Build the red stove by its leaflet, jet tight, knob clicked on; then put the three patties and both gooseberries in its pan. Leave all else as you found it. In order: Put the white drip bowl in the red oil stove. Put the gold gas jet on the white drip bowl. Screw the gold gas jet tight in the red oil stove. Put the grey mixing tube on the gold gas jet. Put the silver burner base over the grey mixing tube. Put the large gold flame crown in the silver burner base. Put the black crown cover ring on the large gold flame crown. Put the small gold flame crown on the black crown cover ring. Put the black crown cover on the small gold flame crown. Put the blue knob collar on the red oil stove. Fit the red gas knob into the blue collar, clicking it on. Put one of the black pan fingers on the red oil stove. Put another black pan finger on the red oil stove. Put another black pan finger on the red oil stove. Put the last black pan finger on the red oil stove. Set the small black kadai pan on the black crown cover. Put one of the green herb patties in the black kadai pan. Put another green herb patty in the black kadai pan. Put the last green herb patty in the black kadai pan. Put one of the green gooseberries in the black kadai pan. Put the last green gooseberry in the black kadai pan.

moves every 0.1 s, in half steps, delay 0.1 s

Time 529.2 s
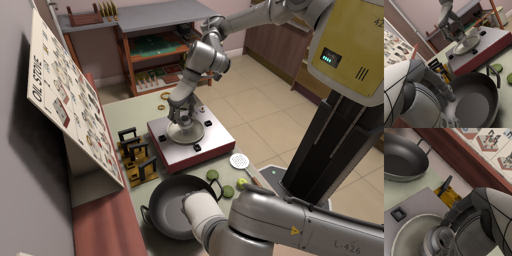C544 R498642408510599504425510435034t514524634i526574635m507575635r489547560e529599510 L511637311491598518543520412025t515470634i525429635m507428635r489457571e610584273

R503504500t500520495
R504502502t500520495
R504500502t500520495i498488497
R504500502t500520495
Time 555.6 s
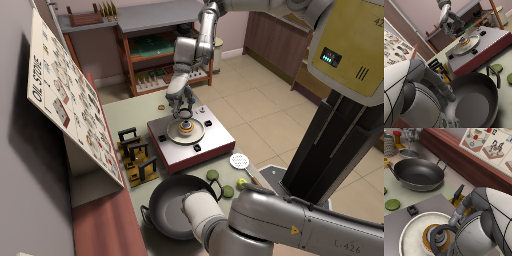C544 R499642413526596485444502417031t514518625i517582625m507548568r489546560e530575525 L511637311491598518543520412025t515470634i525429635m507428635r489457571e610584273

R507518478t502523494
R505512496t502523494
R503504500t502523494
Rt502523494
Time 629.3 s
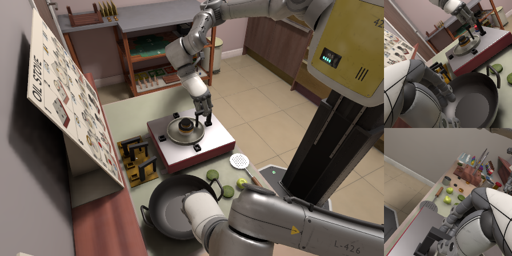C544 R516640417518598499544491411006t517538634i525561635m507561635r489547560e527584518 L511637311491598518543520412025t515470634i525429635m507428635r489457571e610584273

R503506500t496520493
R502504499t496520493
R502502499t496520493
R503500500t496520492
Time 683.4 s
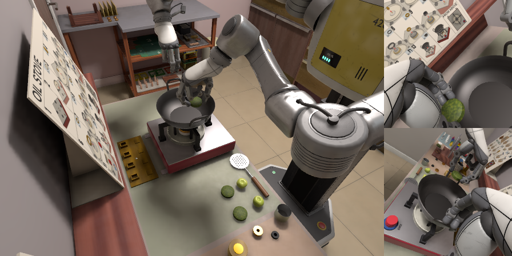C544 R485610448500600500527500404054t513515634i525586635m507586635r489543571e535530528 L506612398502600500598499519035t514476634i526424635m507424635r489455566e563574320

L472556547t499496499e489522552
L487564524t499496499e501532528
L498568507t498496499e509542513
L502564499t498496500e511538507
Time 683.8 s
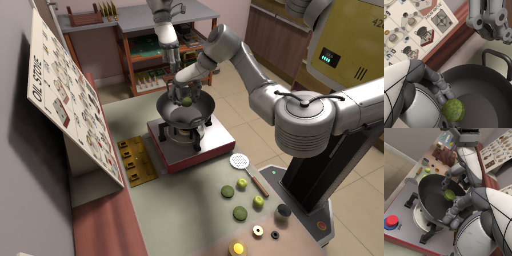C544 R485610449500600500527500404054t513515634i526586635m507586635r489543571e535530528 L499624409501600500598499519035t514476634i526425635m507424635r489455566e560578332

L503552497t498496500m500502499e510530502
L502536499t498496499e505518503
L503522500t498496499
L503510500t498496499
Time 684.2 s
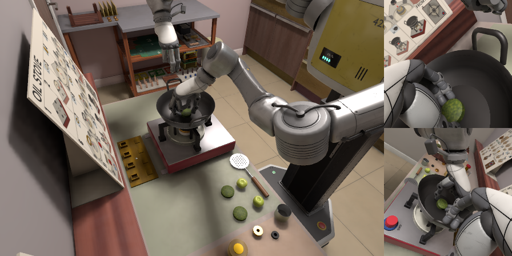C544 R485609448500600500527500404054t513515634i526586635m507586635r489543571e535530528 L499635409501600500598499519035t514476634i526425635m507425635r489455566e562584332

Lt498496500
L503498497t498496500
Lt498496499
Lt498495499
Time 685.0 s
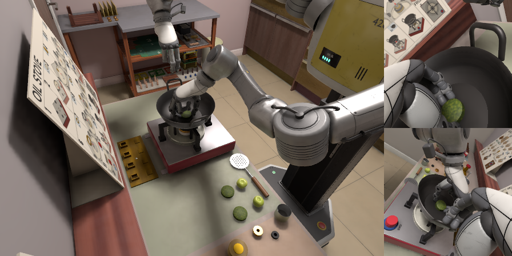C544 R485609448500600500527500404054t513515634i525586635m507586635r489543571e535530528 L499636409501600500598499519036t514477634i526424635m507424635r489455566e562585332

L504496499t500501500i500499500m500499500
L504488499t500501500i500498500m500499500
L503474500t499504500i500496500m500496500
L502446499t499506500i500493500m500493500r500501502
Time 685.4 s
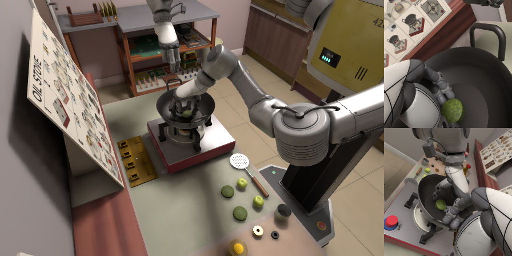C544 R485609448500600500527500404054t513515634i526586635m507586635r489543571e535530528 L499636409500600500598500519039t514478634i526423635m507423635r489455566e562584332

L505422496t499506500i500492500m500492500r500501504
L514416486500504500500r500501504e493456477
L525422468500510500500r500500503e502460456
R503498497 L540436439500516500500e517466425
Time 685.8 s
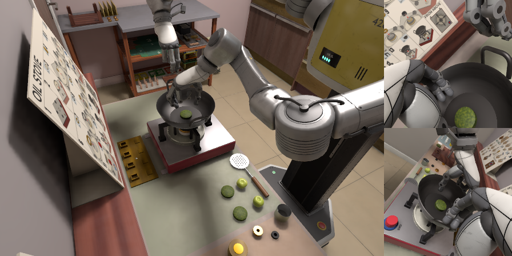C544 R485610448500600500527500404054t513515634i525586635m507586635r489543571e535530528 L500622408500600500598500518053t513484634i526415635m507415635r489457569e561578330

L553454421500520500500
L558466414500520500500r500500501
L558476417500520497500
L556486421500522497500
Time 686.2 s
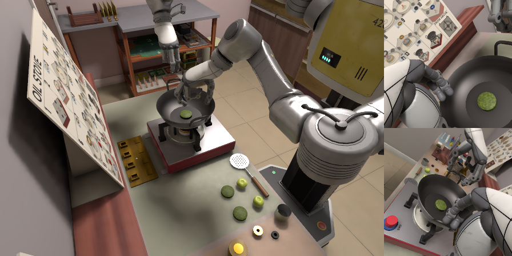C544 R485610448500600500527500404054t513515634i526586635m507586635r489543571e534530528 L509611393499600500600501505055t513485634i526414635m507414635r489456571e567573311

L555498422499522498500e564496412
L553518423499520498500e571506416
L550542429500518497500e574520427
L543568440500516497500e571540445
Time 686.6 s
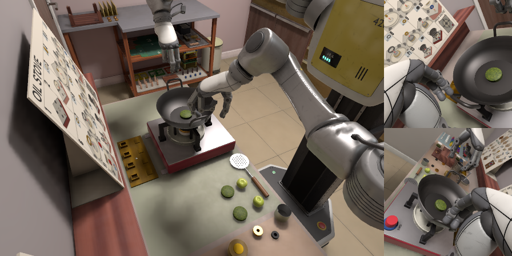C544 R485610448500600500527500404054t513515634i526586635m507586635r489543571e535530528 L521612375500600500599500488055t513485634i526414635m507414635r489456571e584574288

L535586449500514500500e569550457
L532598454500512500500e568554466
L532600457500510500500e568552471
L532598457500510500500
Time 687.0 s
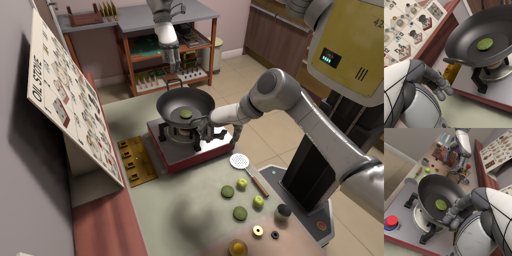C544 R485610448500600500527500404054t513515634i526586635m507586635r489543571e535530528 L527628365500600500598500479055t513485634i526414635m507414635r489456571e595582281

L532598457500510500500
L531596456500512500500
L530590458500510500500
L522568468500508500500
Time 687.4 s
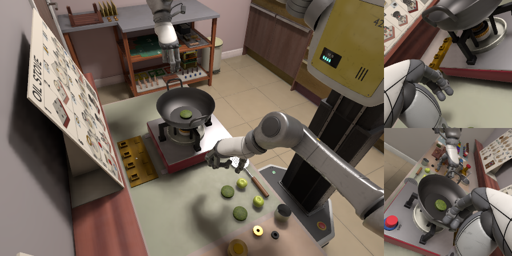C544 R485610448500600500527500404054t513515634i525586635m507586635r489543571e535530528 L533649356501600500596499471055t513485634i526414635m507414635r489456571e609592277

L516542481
L508518491
hold
hold
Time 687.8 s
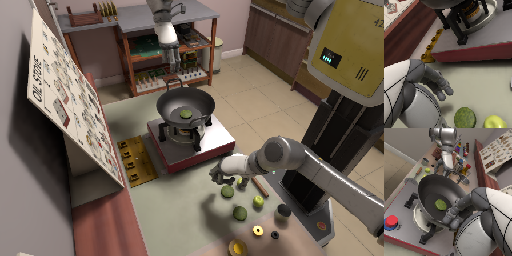C544 R485610448500600500527500404054t513515634i526586635m507586635r489543571e535530528 L536660351501600500595499468055t513485634i526414635m507414635r489456571e616597276

Rt500502500 L503500500
Rt501504500i500496500m500497500 L503518500501500502500
Rt500505500i500498500m500498500 L504536502e505520509
Rt501513498i500494499m500494499r500501498 L504548499e508526512
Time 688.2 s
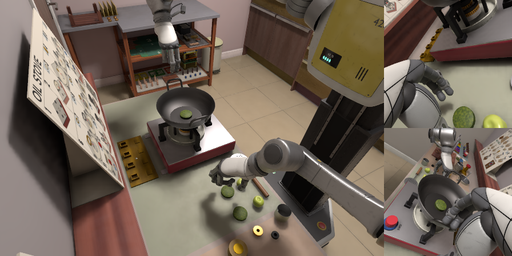C544 R485610448500600500527500404050t513518634i525584636m507585635r489543571e534530528 L536663352500600500595500468055t513485634i526414635m507414635r489456571e617598276

Rt500501500i500499500m500498500r500501500 L503548500e506528513
Rt500506500i500495500m500496500r500500499 L503540500e505524512
Rt499495501i500501500m500501501r500500501 L503522500
Ri500501500 L503508497
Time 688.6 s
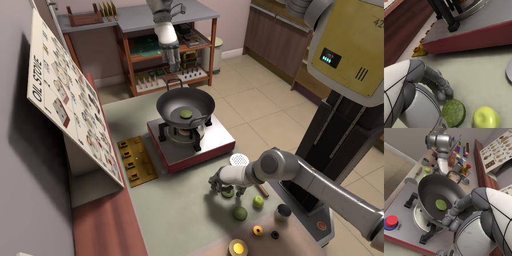C544 R485610448500600500527500404040t514524634i525580635m507580635r489544570e534530528 L536672352500600500595500468055t513485634i526414635m507414635r489456571e618603278

Rr500500501
hold
Rt500499500
Lt500498500i500502500m500502500
L503500500t501495500i500505500m500505500
Lt501495500
Lt501495500i500505500m500505500
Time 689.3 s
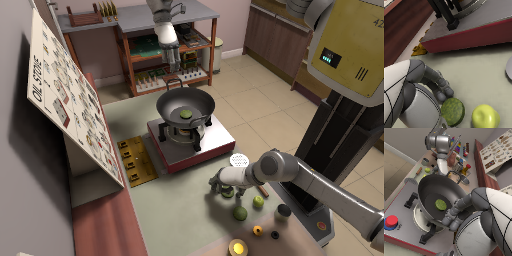C544 R485610448500600500527500404046t514520634i526582635m507582635r489544571e534530528 L536673352500600500595500468049t513482634i526417635m507417635r489456571e619604279

Lt501495500i500505500m500505500
Lt501496500i500505500m500505500
Lt501496500i500505500m500505500
Lt500500499i500505500m500499500
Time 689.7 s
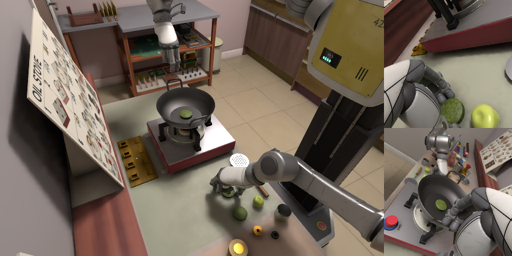C544 R485610448500600500527500404046t514520634i526582635m507582635r489544571e534530528 L536673352500600500595500468040t514479634i526423636m507422635r489456571e618604279

Lt500496499i499501499m500501499r500500499
Lt501494499m500502499r500500497
hold
Li500502500r500500497
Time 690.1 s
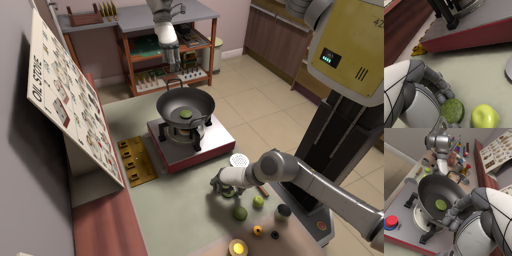C544 R485610448500600500527500404046t514520634i526582635m507582635r489544571e534530528 L536673352500600500595500468039t514478634i525423635m507422635r489456570e619604279

Lt500496500r500499497
Lt500496500
hold
L502496499
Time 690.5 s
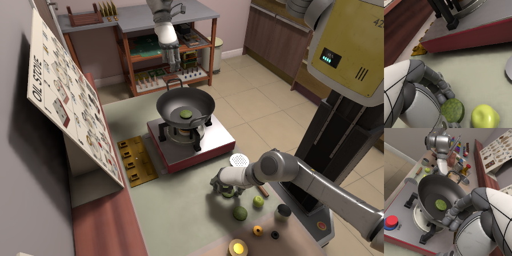C544 R485610448500600500527500404046t514520634i526582635m507582635r489544571e534530528 L536673352500600500595500468038t514477634i526423635m507423635r489455566e619604279

L502488499
L500476503
L495452512500494500500
L488428520500490500500t500496499i500503500m500503500r500500499
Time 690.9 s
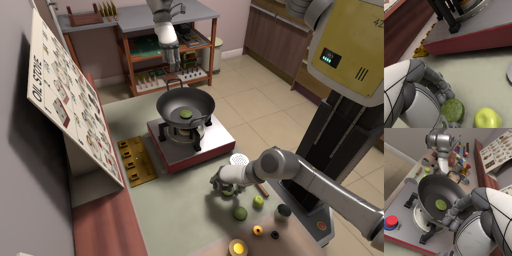C544 R485610448500600500527500404046t514520634i526582635m507582635r489544571e534530528 L536669352500600500595500468038t514477634i526423635m507423635r489455566e618603278

L482410528500486500500e453472506
L477402535500484500500e442470512
L476400539500482500500t500496499e435468519
L476400539500482500500t499495499e432466521
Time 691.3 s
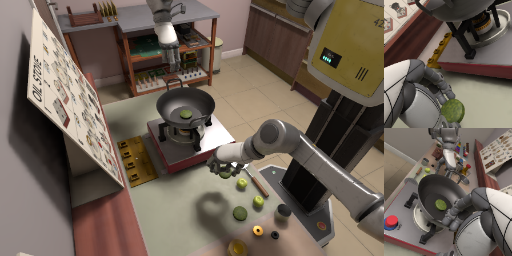C544 R485610448500600500527500404046t514520634i526582635m507582635r489544571e534530528 L531648360500600501598500480037t514477634i526424636m507424636r489455565e606596281

L476402536500482500500t499496499m500502499e428462527
L476402536500482500500t499496500e428460530
L477400538500482500500t499496500e426454534
L477402538498482501500t499496500e427452538
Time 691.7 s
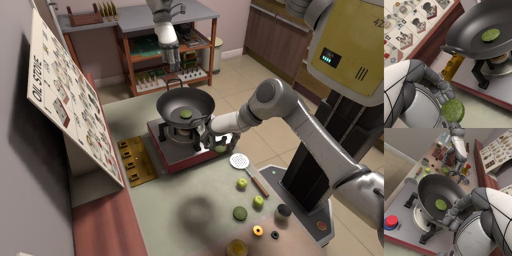C544 R485610448500600500527500404046t514520634i526582635m507582635r489544571e534530528 L526630367500600501600500492036t514477634i526425636m507424635r489455565e595590285

L474408540498480501500t499496499e428452545
L472418545500478500500t499496499
L464442554500474500500t499496499
L457466563500470500500t499496499
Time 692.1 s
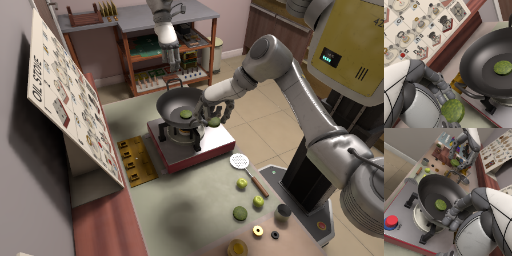C544 R485610448500600500527500404046t514520634i526582635m507582635r489544571e534530528 L518611378500600501599500510036t514477634i526425636m507424635r489455565e577579299

L452490573500466500500t499496499
L451506575498464501500t499496500e435476600
L455528570498466501500t499496500e443454588
L463548558498472501500t499496500e456446572
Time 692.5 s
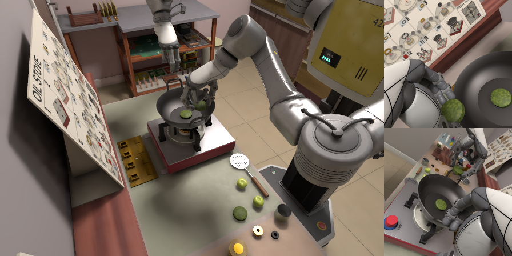C544 R485610448500600500527500404046t514520634i526582635m507582635r489544571e534530528 L509611392500600500595500532036t514477634i526425636m507424635r489455565e566577315

L476564536501482502500t499496499e475470548
L489570518501490502500t499496499e491504529
L498570504501496502500t499496499e502528514
L502564499t499496499
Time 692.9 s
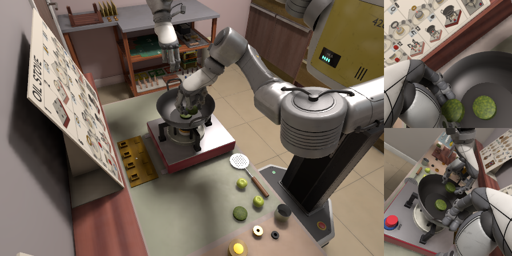C544 R485610448500600500527500404046t514520634i526582635m507582635r489544571e534530528 L504624399501600500590500544036t514476634i526425636m507424635r489455565e560571326

L503550497t499496499
L504536499t498497499
L503520500t498497500
L503510500t499496500
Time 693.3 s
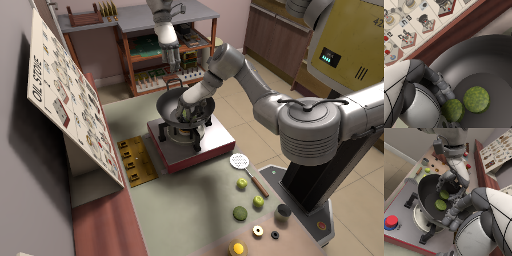C544 R485610448500600500527500404046t514520634i526582635m507582635r489544571e534530528 L504635399500600500590500544036t514477634i526425636m507424635r489455565e561578327

L503504497t499496500m500502500
L503500497t499495499m500503499
Lt499495499i500502499
Lt499495499
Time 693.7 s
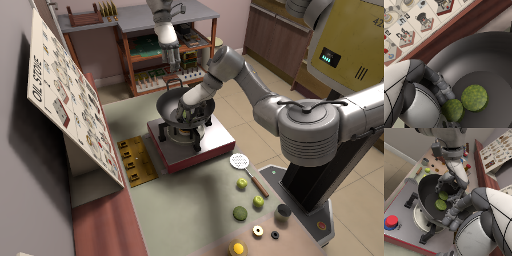C544 R485610448500600500527500404046t514520634i526582635m507582635r489544571e535530528 L504635399500600500590500544035t514476634i526425636m507424635r489455565e561578327

R504498502 Lt499497500i500502500m500502500
R509504511500504500500 Lt500499500i500501500m500501500
R512512524500508500500 Lt500501500i500499500m500499500
R521522543501512502500
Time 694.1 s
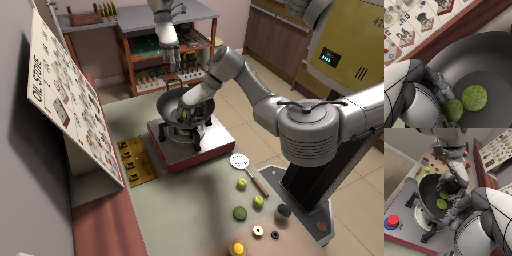C544 R486611450500600500525500403046t514520634i526582635m507582635r489544571e535530529 L504635399500600500590500544036t514477634i526425635m507425635r489455565e561578327

R526532562501516502500 L503496500t500501500i500498500m500498500
R530540572500518500500 L503488500t500501500i500498500
R531542576500520500500 L504476499t500503500i500497500m500497500
R531540573500520500500 L503452497t499506500i500492500m500494500r500500502e493472498
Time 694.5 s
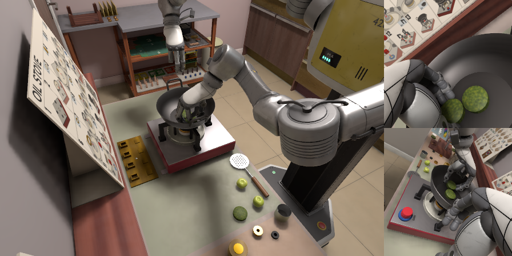C544 R491618463500600500513500401046t514520634i526582635m507582635r489544571e544528535 L504634399500600500590500544040t514479634i526423635m507422635r489455565e561578327

R529536565500518500500 L505426496t499506500i500492500m500492500r500501504e490456495
R522526547500514500500 L511410485500504500500r500501505e492428478
R515516530500508500500 L522410468500506500500e501416457
R509506513 L536426446500512500500i499499500r500500502e517434436
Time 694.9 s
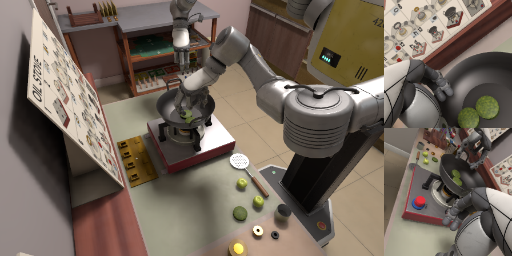C544 R496625476500600500501500400046t514520634i526582635m507582635r489544571e552526540 L505619397499600500591500542054t513485634i526415635m507414635r489456570e560569324

L547448429500516500500e534460416
R503496497503500500500 L552474419500518500500e546480409
R503496497 L554496418500518497500
L550524420500518497500
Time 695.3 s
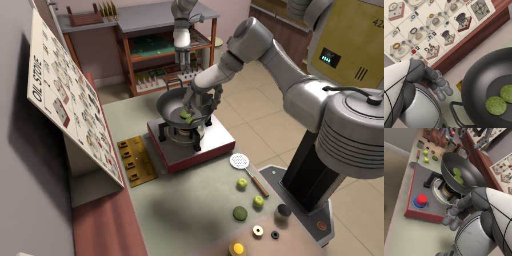C544 R496626476500600500501500400046t514520634i526582635m507582635r489544571e554526541 L515610380499600500595501530055t513485634i525414635m507414635r489456571e569558302

L549548425499516498500e568544419
L547564429500516500500t500499500e573556428
L547572431500516500500
L545576433500514500500
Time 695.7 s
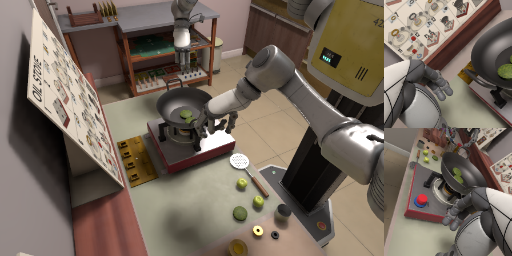C544 R496626477500600500501500400046t514520634i526582635m507582635r489544571e554526541 L523620366499600500598501520055t513485634i525414635m507414635r489456571e580566289

L545578433500514500500
L545576433500516500500
L544574434500516500500e583524453
L544574434500514500500
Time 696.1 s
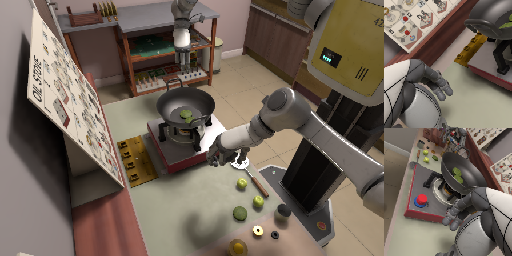C544 R496626477500600500501500400046t514520634i526582635m507582635r489544571e553526541 L532637352499600500600501508054t513484634i525414635m507414635r489456571e598575277

L544576434502514499500
L544576434502514499500
L542572435500514500500
L532554452500510500500e554506483
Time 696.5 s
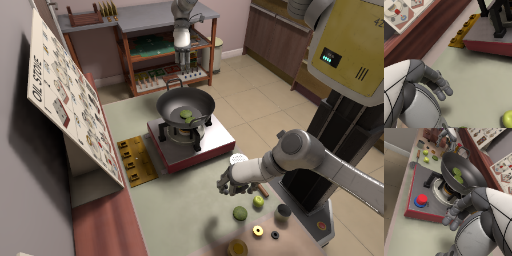C544 R496626477500600500501500400046t514520634i526582635m507582635r489544571e553526541 L541653338500600500600500498054t513484634i525414635m507414635r489456571e616580269

L521532469500506500500
L508514485
hold
hold
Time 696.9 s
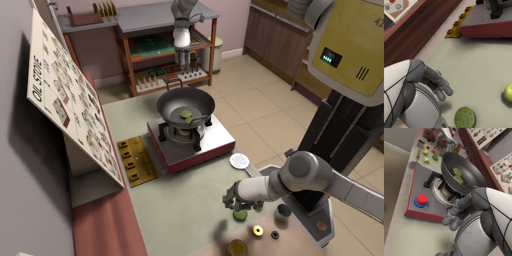C544 R496626477500600501501501400046t514520634i526582635m507582635r489544571e553526540 L544659332500600500600500493054t513484634i525414635m507414635r489456571e624581266

L503498500
L503502500
L503520500
L503540500
L503550500
